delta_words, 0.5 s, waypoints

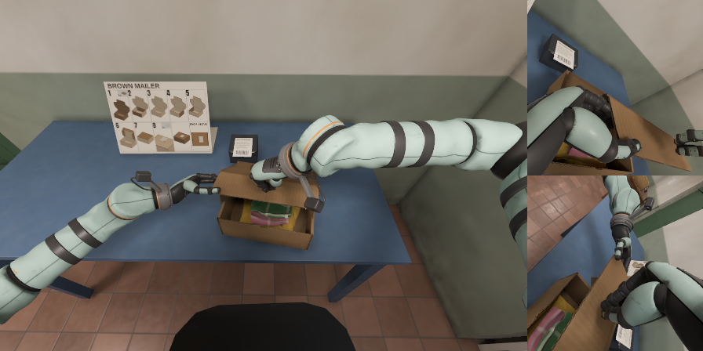R 7 394 296, 4 97 24, -97 -2 25, 0, tips 11 33 104, 18 39 105, 3 41 105. L -108 430 324, 99 0 -17, -15 -37 -92, 32, tips 19 -17 105, 16 -62 105, 3 -60 104. Base. Head -2 49. Camera 702, 0 77 64, 100 0 0

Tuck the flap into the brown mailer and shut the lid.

R down 13 near 4 tipaway 2 open 1t501504499i501502500m500499500 L right 1 down 9 away 2 tipaway 11 tipright 2 close 4t494497500i501502500m500500500 B501500500 E500499
